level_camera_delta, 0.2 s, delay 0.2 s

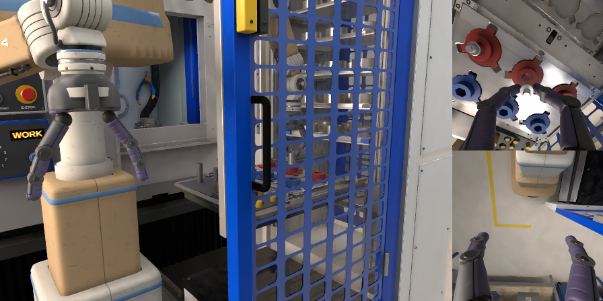R -192 121 470, 0 100 0, 81 0 59, 126, tips 0 -74 146, 0 74 147. L 226 217 1170, 0 100 0, 95 0 -32, 16, tips 0 16 145, 0 -17 146. Base. Camera 304, 0 17 99, 100 2 0

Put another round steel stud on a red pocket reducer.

L501507500500500503486t500469483i500545470 B500500500
